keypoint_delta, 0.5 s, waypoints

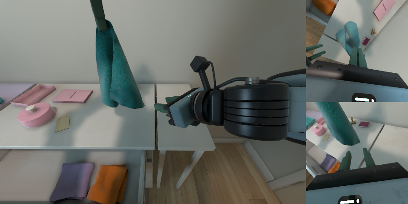R 33 231 249, -53 54 65, 77 0 63, 36. L -124 39 324, -13 95 27, -40 -30 86, 3. Base. Head 0 42. Camera 1243, 0 67 74, 100 0 0

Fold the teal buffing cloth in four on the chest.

R492501500507497511511498505 L510502511503504490508500503 B500500500
